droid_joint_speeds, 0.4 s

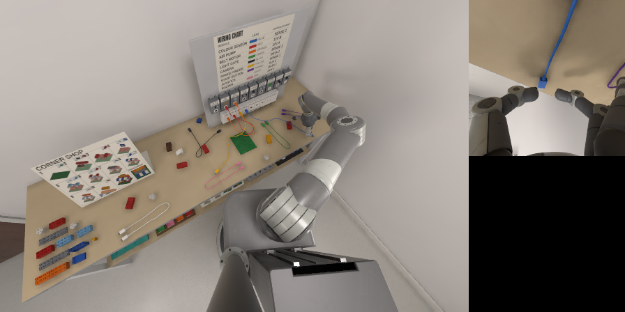R joints 52 87 55 60 -120 87 12, 640 -431 39, -13 -42 -90, 90 -42 6, 28, tips 0 -27 158, 30 125 156, 0 25 160, -30 124 157. Torso joints 856. Base. Head -4 62. Camera 5 152 926, 47 -3 -88, -7 -100 0

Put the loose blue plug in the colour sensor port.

[0.09, 0.05, -0.05, 0.13, -0.07, -0.24, -0.06, 0.82, 0.000, 0.000, 0.000, 0.000, 0.000, 0.000, 0.000, 0.000, 0.000, 0.000, 0.000, 0.000, -0.007, 0.000, 0.000, 0.000, 0.00, 0.00]
